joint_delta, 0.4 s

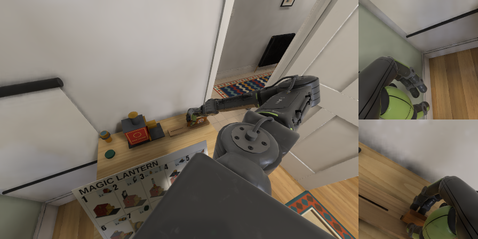R joints 84 106 -121 112 37 -26 75, 333 -519 835, 8 17 -98, 87 -49 -2, 16, tips 15 30 124, 24 62 125, 6 59 125, -10 40 66, -21 39 60. L joints 63 86 -64 105 82 -63 14, 444 427 985, -17 1 -98, -98 9 17, 13, tips 15 -33 124, 24 -61 125, 6 -60 125, -10 -40 66, -22 -39 60. Torso joints 445. Base. Head -52 47. Camera 83 -77 1414, 41 -53 -74, -79 -61 0

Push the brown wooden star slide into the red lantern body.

R500500500500500500500487t499506500i500492500m500494500r499500500l500500500 L500500500500500500500501t500500500i500499500m500500500r500500500l500500500 B500500500
